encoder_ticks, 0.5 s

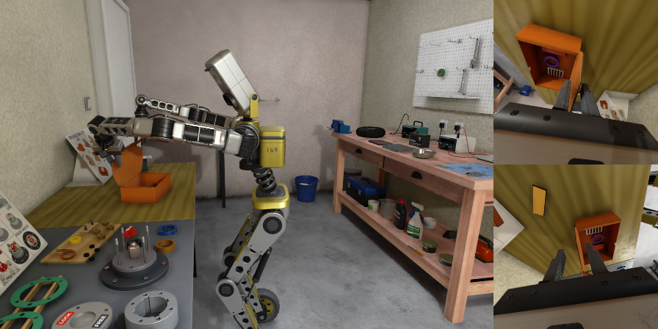R joints 102 19 -83 34 -73 100 -71, 602 -178 230, -2 33 -94, -100 -2 1, 40. L joints 105 21 -111 44 -40 80 -72, 602 126 183, -1 -51 -86, 100 1 -1, 20. Torso joints 387. Base. Camera -21 1435 514, 5 -97 -24, -100 -4 -1
3207,2262,1101,2430,1214,3189,1235,40,3244,2289,781,2547,1596,2958,1229,20,387,0,0,2048

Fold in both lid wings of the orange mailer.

3154,2274,1096,2481,1207,3135,1259,0,3278,2275,731,2527,1525,3014,1236,0,387,0,0,2048
